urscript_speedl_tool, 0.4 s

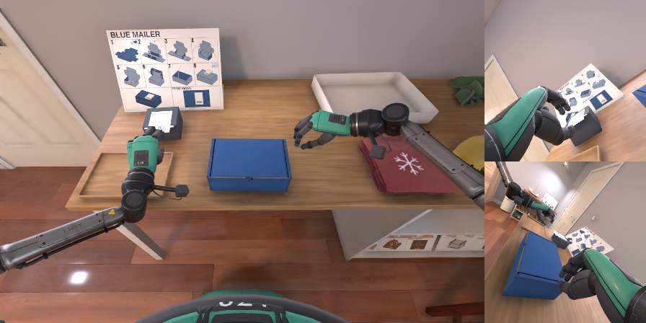R 172 448 414, -40 91 14, -84 -42 34, 5, tips 15 37 125, 21 57 125, 4 57 126, -13 57 121, -28 59 110. L -242 458 423, -8 60 79, 4 80 -60, 29, tips 15 -25 125, 24 -68 125, 6 -69 126, -10 -40 66, -21 -39 60. Base. Head 0 49. Camera 584, 0 79 61, 100 0 0

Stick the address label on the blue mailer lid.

speedl(in_tool([0.000, 0.000, 0.000, 0.00, 0.00, 0.00]), a=5) # right
rq_move(240) # right
set_thumb([0.000, 0.000, 0.000]) # right
set_index([0.000, 0.000, 0.000]) # right
set_middle([0.000, 0.000, 0.000]) # right
set_ring([0.000, 0.000, 0.000]) # right
set_little([0.000, 0.000, 0.000]) # right
speedl(in_tool([-0.069, 0.029, 0.031, 0.08, 0.00, 0.01]), a=5) # left
rq_move(179) # left
set_thumb([0.000, 0.000, 0.000]) # left
set_index([0.000, 0.000, 0.000]) # left
set_middle([0.000, 0.000, 0.000]) # left
set_ring([0.000, 0.000, 0.000]) # left
set_little([0.000, 0.000, 0.000]) # left
set_base([0.000, 0.000, 0.000])
set_head([0.00, 0.00])
